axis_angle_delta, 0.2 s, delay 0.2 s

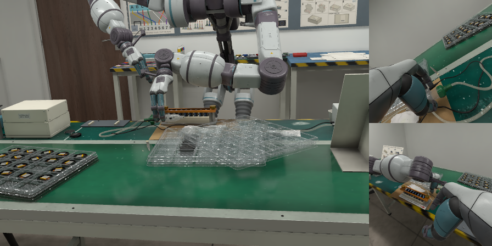R 403 -241 175, -18 44 -88, 93 38 0, 32, tips 22 22 153, 21 94 154, 9 54 93. L 638 -94 62, 16 8 -98, -95 -26 -18, 38, tips 21 -29 153, 30 -87 154, 5 -86 154. Base. Camera 1962 519 441, -90 -35 -27, -34 94 -6

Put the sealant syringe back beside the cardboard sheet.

right position: 0.0 0.0 0.0; gripper: 3.2; thumb: 0.0 0.0 0.0; index: 0.0 0.1 0.0; middle: 0.0 0.0 0.0
left position: 0.2 0.0 -0.6; gripper: 2.3; thumb: 0.2 -2.3 -0.6; index: 0.0 1.5 -0.4; middle: 0.1 0.7 -0.2
